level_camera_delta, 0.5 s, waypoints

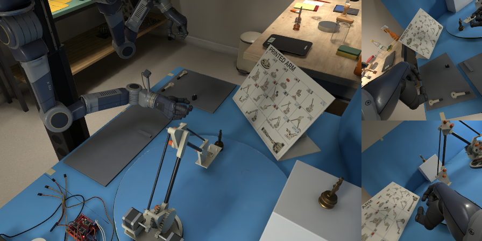R 38 661 871, 95 20 23, 26 -12 -96, 7, tips 18 31 106, 18 63 108, 7 43 74, -10 40 66, -22 39 59. L -19 567 1255, 0 100 -1, -92 1 40, 7, tips 17 -31 106, 18 -63 108, 7 -44 74, -10 -41 66, -22 -39 60. Base. Camera 816, 0 65 76, 100 1 0

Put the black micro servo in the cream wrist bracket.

R498500493501500500501t500499500i500500500m500500500r500500500l500500500 L498497493501500500501i500499500m500500500r500500500l500500499 B510381486
